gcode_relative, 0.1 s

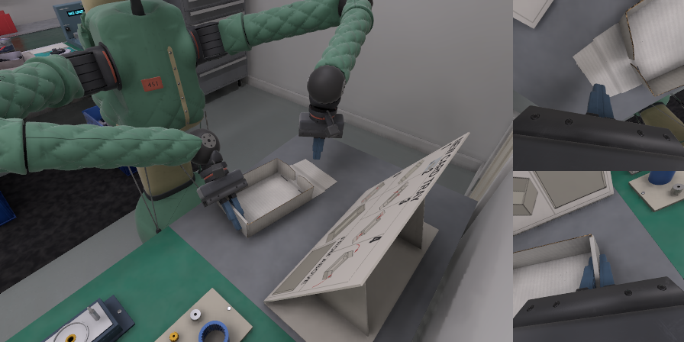R 755 -108 21, 75 -3 -67, -3 -100 0, 7. L 723 185 71, 0 1 -100, -71 -71 -1, 0. Base. Camera 1145 -350 585, -60 46 -66, 61 79 -2

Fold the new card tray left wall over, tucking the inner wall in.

T1 G91 G1 X0.0 Y0.0 Z0.0 A0.0 B0.0 C0.0 S7.3
T2 G91 G1 X1.1 Y7.4 Z-7.4 A0.1 B0.0 C4.0 S0.0
